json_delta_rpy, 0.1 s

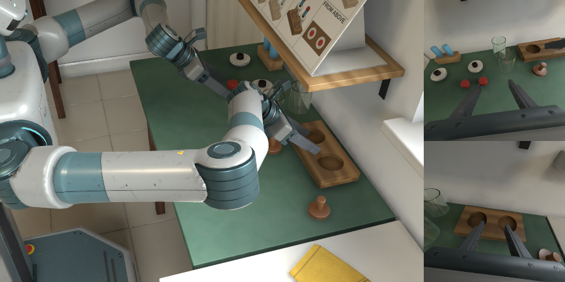R 777 -134 875, 74 0 -67, 0 -100 0, 58. L 625 136 893, 70 0 -71, 0 -100 0, 80. Base. Camera 251 -992 1720, 21 72 -66, 96 -27 1

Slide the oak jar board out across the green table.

{"right": {"position": {"x": 8.4, "y": 1.1, "z": -3.9}, "grip": 0.48}}
